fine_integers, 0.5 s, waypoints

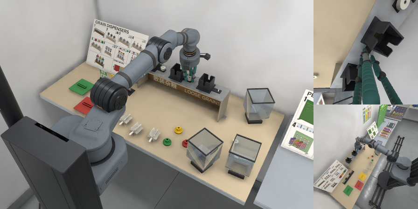R 796 -19 182, 23 4 -97, 28 95 10, 28. Base. Camera -351 -510 1164, 62 38 -69, 52 -86 -1
79616,-1918,18209,4356,28783,1056,2760,0,0,0

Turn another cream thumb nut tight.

79657,-1875,18397,-3141,28778,266,3378,2,85,3
